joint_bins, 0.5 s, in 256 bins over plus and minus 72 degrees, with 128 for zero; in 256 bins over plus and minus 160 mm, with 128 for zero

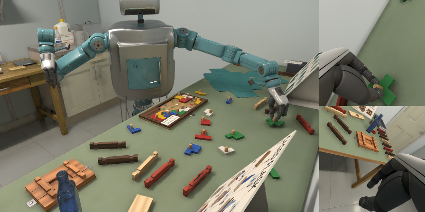R joints 7 57 49 133 73 -106 17, 381 -441 975, 0 0 -100, 100 0 0, 12, tips 15 28 125, 15 65 126, 7 43 74. L joints 73 57 -55 61 65 -54 11, 652 514 818, 0 0 -100, -99 -17 0, 2, tips 15 -33 124, 16 -56 126, 6 -44 70. Torso joints 202. Base. Camera 1410 -153 1310, -89 17 -43, 20 98 -3

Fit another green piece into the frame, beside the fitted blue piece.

128 128 128 128 128 128 128 32 128 128 128 128 128 128 128 128 128 127 143 125 169 134 120 135 0 128 128 128 128 128 128 128 128 128 128 128 128 128
